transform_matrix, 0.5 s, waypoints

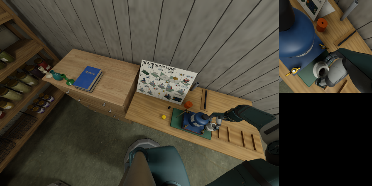R 480 283 935, -18 -57 -80, 25 76 -60, 58, tips 15 10 124, 24 83 125, 6 84 125. Base. Head 83 62. Camera -53 237 1635, 6 47 -88, 99 -12 0
matrix: -0.952 0.248 -0.178 0.480 0.305 0.763 -0.570 0.283 -0.005 -0.597 -0.802 0.935; gripper: 0.058; thumb: 0.015 0.010 0.124; index: 0.024 0.083 0.125; middle: 0.006 0.084 0.125
base: 0.000 0.000 0.000
head: 1.451 1.081

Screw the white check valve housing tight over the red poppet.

matrix: -0.354 0.747 -0.562 0.484 0.935 0.280 -0.216 0.278 -0.004 -0.603 -0.798 0.934; gripper: 0.043; thumb: 0.018 0.038 0.119; index: 0.023 0.071 0.124; middle: 0.006 0.068 0.122
